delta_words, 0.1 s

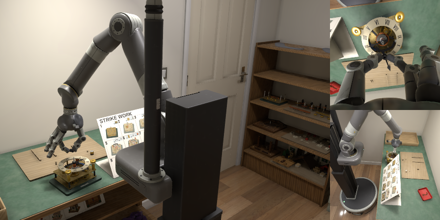R -422 677 1288, -7 100 -1, -87 -7 -49, 10, tips 0 -18 176, 30 99 175, 0 15 178, -30 100 175. Base. Camera 842, 1 35 94, 100 -3 0

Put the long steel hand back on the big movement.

R right 15 down 7 near 19 ccw 1 close 10t500506498i500500500m500489496r500500500 B500500500
